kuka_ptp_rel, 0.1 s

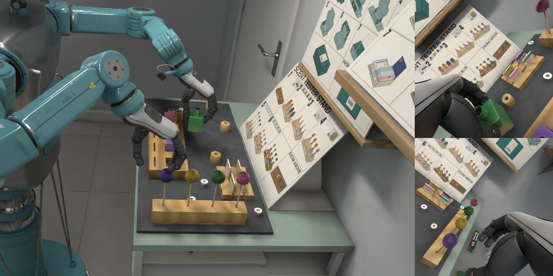R joints 93 85 -60 134 75 -87 56, 421 -350 211, 0 0 -100, 99 -15 0, 50, tips 15 15 124, 24 79 125, 6 80 125. L joints 98 16 -84 96 55 -82 70, 551 -6 138, 1 0 -100, -98 19 -1, 35, tips 15 -21 124, 24 -71 126, 7 -71 125. Torso joints 269. Base. Camera 375 -1062 715, 17 84 -52, 98 -12 13

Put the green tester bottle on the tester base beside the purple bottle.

R: PTP_REL {A1 -0.32, A2 0.08, A3 -0.26, A4 0.10, A5 -0.33, A6 0.34, A7 0.11}
R: GRIP(49.7)
L: PTP_REL {A1 0.04, A2 -4.10, A3 -0.14, A4 -1.36, A5 -0.21, A6 -2.85, A7 3.78}
L: GRIP(19.8)
SET_torso({t1 2.1})
